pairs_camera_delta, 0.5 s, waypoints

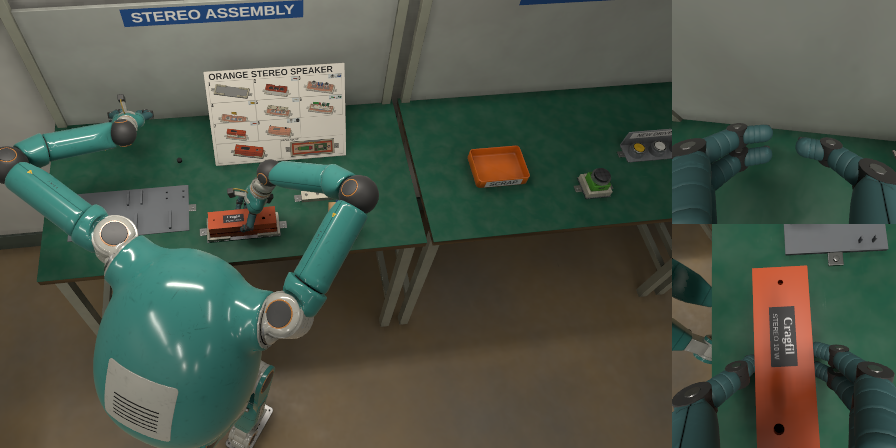R -271 -17 1782, -42 50 76, -14 -86 49, 52, tips 0 -34 145, 12 35 147, -12 35 147. L -626 -341 1873, -19 -39 90, 98 -15 14, 21, tips 0 20 129, 12 -18 131, -12 -19 131. Base. Camera 1591, 5 -51 -86

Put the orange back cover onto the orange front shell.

R: position x=-1 y=+5 z=+6 grip=-13 thumb thumb_x=+0 thumb_y=-1 thumb_z=+0 index index_x=+0 index_y=+1 index_z=+0 middle middle_x=+0 middle_y=+1 middle_z=+0 | L: position x=+0 y=+0 z=+0 grip=-1 thumb thumb_x=+0 thumb_y=-1 thumb_z=+0 index index_x=+0 index_y=+0 index_z=+0 middle middle_x=+0 middle_y=+0 middle_z=+0 | base forward=+0 left=+0 turn_left=+0.0
